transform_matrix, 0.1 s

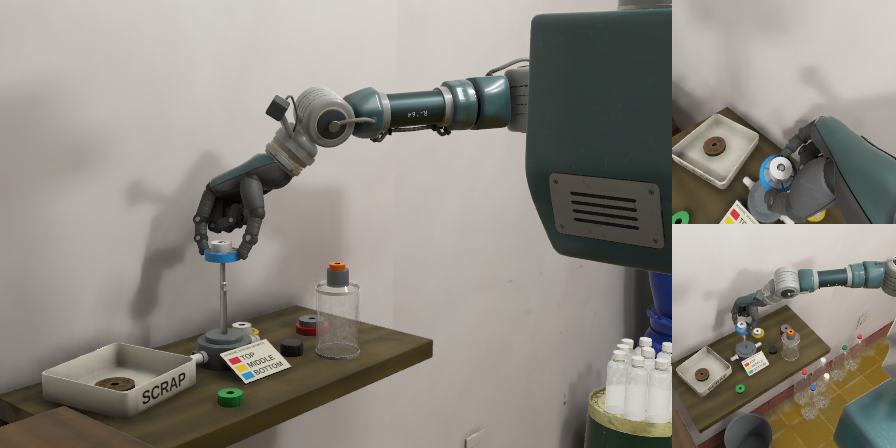R 592 91 161, -15 38 -92, 92 39 1, 27, tips 15 18 124, 15 75 125, 6 44 63, -10 42 56, -22 42 51. Base. Camera -334 798 412, 70 -69 -19, -70 -71 0
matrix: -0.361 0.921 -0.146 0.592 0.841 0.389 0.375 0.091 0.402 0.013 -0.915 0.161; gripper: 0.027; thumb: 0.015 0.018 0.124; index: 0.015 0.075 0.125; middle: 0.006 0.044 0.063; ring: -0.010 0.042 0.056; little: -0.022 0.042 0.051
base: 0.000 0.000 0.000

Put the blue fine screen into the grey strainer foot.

matrix: -0.362 0.921 -0.145 0.593 0.842 0.389 0.374 0.090 0.401 0.013 -0.916 0.131; gripper: 0.012; thumb: 0.017 0.041 0.119; index: 0.018 0.052 0.120; ring: -0.010 0.042 0.057; little: -0.021 0.041 0.052
